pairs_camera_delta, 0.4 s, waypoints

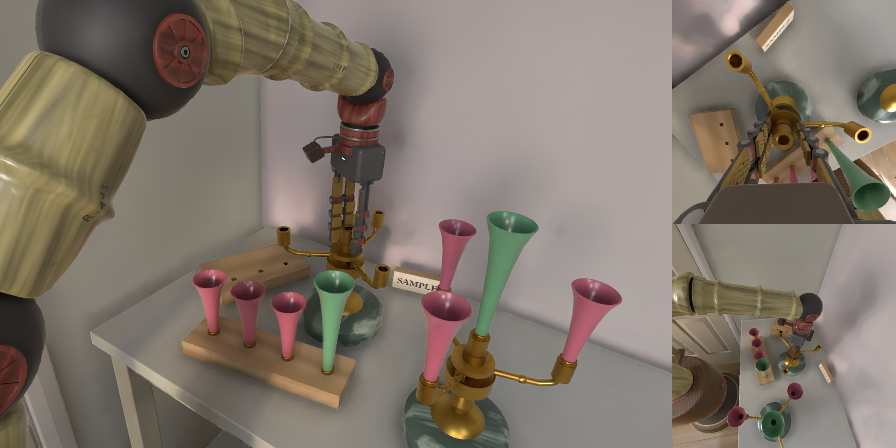R 23 23 800, -8 89 46, 49 43 -76, 40. Base. Camera 579, 7 -88 -47

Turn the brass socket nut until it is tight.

position x=+0 y=+0 z=+0 rotation rx=+3.7 ry=-46.4 rz=-24.2 | base forward=+0 left=+0 turn_left=+0.0
